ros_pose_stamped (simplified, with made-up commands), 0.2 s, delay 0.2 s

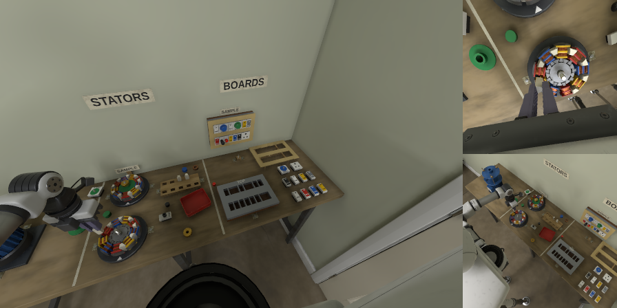R 603 326 106, 0 0 -100, -15 -99 0, 11. Base. Camera 248 -26 640, 69 -23 -68, -32 -95 0
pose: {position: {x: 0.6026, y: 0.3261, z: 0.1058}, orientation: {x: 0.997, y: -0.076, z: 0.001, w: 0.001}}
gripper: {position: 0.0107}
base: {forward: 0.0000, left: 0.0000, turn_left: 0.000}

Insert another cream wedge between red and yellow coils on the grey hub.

pose: {position: {x: 0.6003, y: 0.3289, z: 0.0978}, orientation: {x: 0.996, y: -0.085, z: 0.001, w: 0.000}}
gripper: {position: 0.0000}
